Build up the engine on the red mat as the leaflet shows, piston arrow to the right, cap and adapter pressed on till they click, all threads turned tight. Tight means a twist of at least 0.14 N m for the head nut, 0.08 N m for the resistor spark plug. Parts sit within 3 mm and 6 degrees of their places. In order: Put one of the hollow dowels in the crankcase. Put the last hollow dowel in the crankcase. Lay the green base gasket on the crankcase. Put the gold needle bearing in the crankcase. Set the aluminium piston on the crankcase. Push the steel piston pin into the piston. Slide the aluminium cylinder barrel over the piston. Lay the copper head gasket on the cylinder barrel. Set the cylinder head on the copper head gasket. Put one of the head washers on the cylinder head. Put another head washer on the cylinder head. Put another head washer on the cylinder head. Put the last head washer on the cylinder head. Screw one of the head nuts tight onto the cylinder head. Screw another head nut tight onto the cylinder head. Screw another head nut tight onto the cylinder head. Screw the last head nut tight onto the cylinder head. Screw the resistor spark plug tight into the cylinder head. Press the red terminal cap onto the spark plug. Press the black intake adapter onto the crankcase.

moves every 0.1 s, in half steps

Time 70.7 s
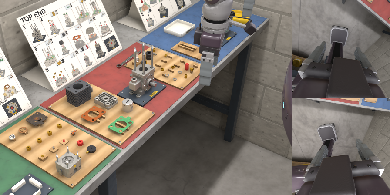C536 R584641561500600500532500595094e612536518 L541649477500600500531500595094e571542439

R501498497 L501498497
B503498498
B511494491
L500500500 B522488483
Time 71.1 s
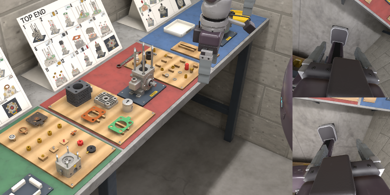C536 R585640564500600500533500594094e611536520 L540649480500600501533500595094e570542441

B533481475
B542475468
B548471463
B552469459
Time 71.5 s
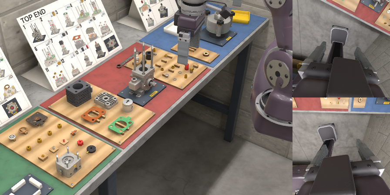C536 R581641585500600499542500591094e604536536 L528649506500600500542500591094e556542461

B554468457
B554468458
B551469460
B546472464
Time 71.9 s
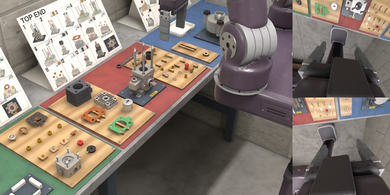C536 R581641610500600499553501585094e599536558 L519649538500600500553500585094e541542490

B539477470
B530483477
B520489484
B509495493
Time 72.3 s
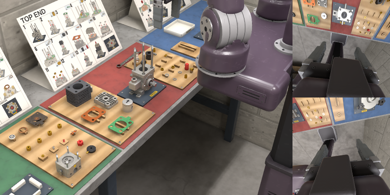C536 R583641622500600499559501581094e597536571 L516649555500600500558500581094e534542507

hold
hold
hold
hold
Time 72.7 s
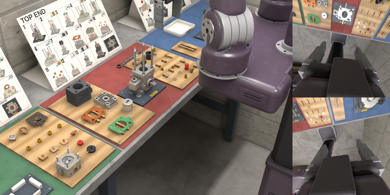C536 R583640621500600500559500581094e596536572 L517649554500600500558500581094e534542508

hold
hold
hold
hold
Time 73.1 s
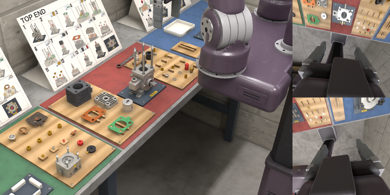C536 R583641622500600499559501581094e596536572 L516649555500600500558500581094e534542508

R493510488501486502460 L493510485501492502476
R481530484502468503460 L480526475502480503500
R461560475503442505460 L462550458503462505500
R445584464502418508468 L447570441505446509500
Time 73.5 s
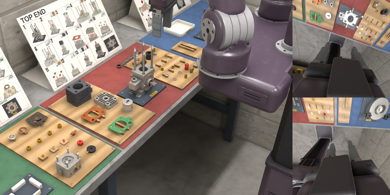C536 R577650618497600500530501596027e594538575 L511657548497600501540500592070e531543509

R434598454502402511500 L436582427505436511500
R431604449501394513500 L430586421503432512500
R432608448499392514500 L431590418501430513500
R432608448497392514500 L432590417499428514500
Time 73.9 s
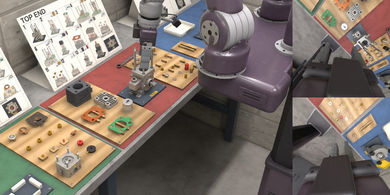C536 R562674608491599494453501588021e582549588 L496677531489599499490500599070e519552512

R434606447494392513500 L433588419498428513500
R436606446493390511500 L432588417497430514500
R438606445491390508500 L433588414495430515500
R439604446490394506500 L434586416492430514500
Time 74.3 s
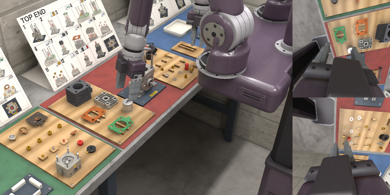C536 R549698596497598480403502526021e565571594 L482697513485598489441500581070e509572507

R443600453489402505500 L442580425493438511500
R453592461490416504500 L453572440494450509500
R474570476495450503500 L472556463495470508500
R491546489498480504500 L491538485497488507500
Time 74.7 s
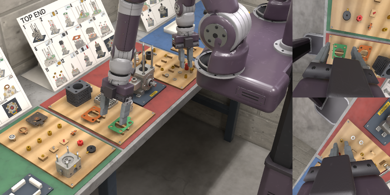C536 R540716589508596475403501476021e551591592 L474712503486597480419500559070e501589503

R501522497 L500518496
R503506501
L502498499500500500500
L500498500
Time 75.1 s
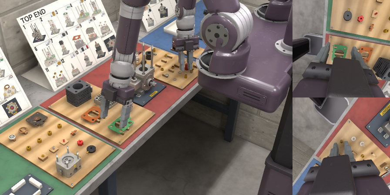C536 R541718589506596475403500475021e550594593 L474713503485597479419500558070e501591503

hold
hold
hold
R503496498
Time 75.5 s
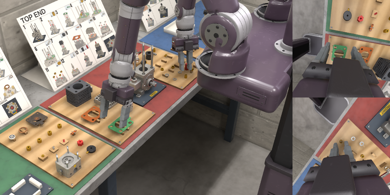C536 R540718589506597475403500476021e550594593 L474714503485597479419500558070e501591503

L503496498
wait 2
L502500499
hold
R503508501
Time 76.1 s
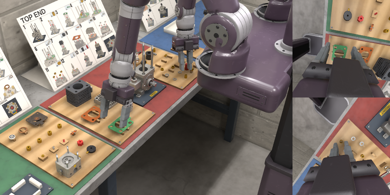C536 R541717589506597475403500476021e550594593 L474713503485597479419500558070e501591503

R501526502502500499500
R501534502
R501526502
R503514501
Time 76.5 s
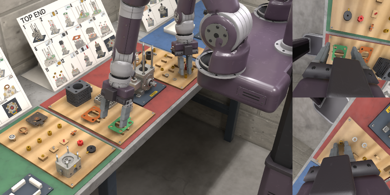C536 R541723590507597475403501476021e549600594 L474713503485597479419500558070e501591503

hold
hold
hold
R502498499500500500484
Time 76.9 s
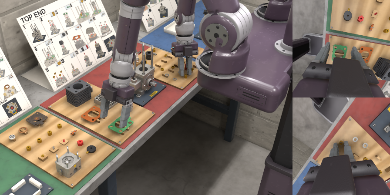C536 R541724590507597475403501476021e549600594 L474713503485597479419500558070e501591503

hold
hold
hold
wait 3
Re504502495
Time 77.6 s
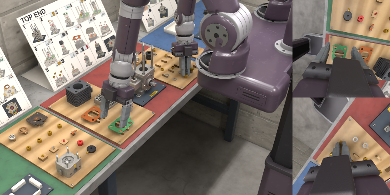C536 R541724590507597475403501476009e549600594 L474713503485597479419500558070e501591503

hold
hold
R501484497
R499466498503500501500
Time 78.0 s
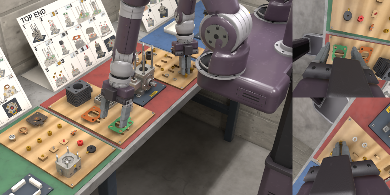C536 R541722590507597476403501476009e550600593 L474713503485597479419500558070e501591503

R489450493515500505500
R478442488528504507500
R476446484529518505500
R476454484525532503500
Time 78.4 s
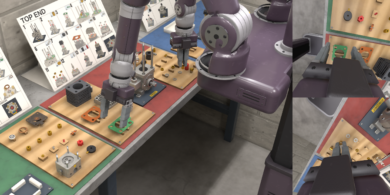C536 R536710588502600494401501485009e549586584 L474713502485597479419500558070e501591503

R473458484520550502500
R467456478510578501500
R467452473503600501500
R469448472502608499500
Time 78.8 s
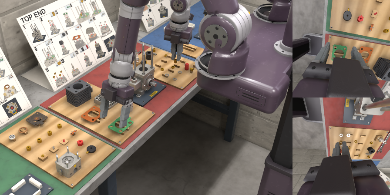C536 R529700583500600501410499545009e543576577 L474713503485597479419500558070e501591503

R470448471500608500500
R469448470498608501500
R468448471497608499500
R467448473497610499500
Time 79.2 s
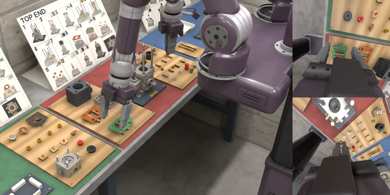C536 R522689577500600501471499596009e545567569 L474713503485597479419500558070e501591503

R467450473498610501500
R467448473498608501500
R467448473499594503500
R465446474502562508500
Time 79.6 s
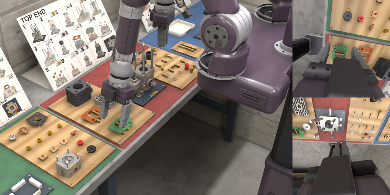C536 R514678571499600502542499591009e548561563 L474713503485597479419500558070e501591503

R467456478507532515500
R472478485512512523500
R479498492514502527500
R489512497512500523500
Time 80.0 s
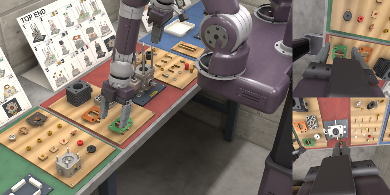C536 R508675568484598511550499587009e551557557 L474713502485597479419500558070e501591503

R497514499509500518500
R503508501
hold
hold
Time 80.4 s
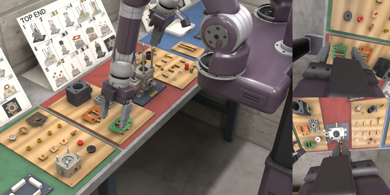C536 R508676568478597514550499586009e554559556 L474713503485597479419500558070e501591503

hold
hold
R502506499
R504516500
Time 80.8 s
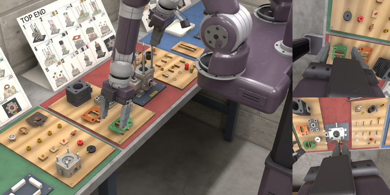C536 R508678568478597514550499587009e554560556 L474713503485597479419500558070e501591503

R504536500
R502554499
R500574500
R503584501
